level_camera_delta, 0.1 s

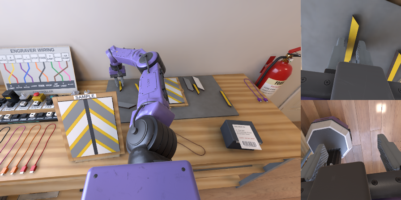R 348 447 -370, 0 100 0, 7 0 -100, 94. L -200 561 711, 0 100 0, 98 0 21, 24. Base. Head 86 45. Camera 593, 0 71 71, 100 0 0

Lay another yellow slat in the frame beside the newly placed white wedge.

L500503500500500500500
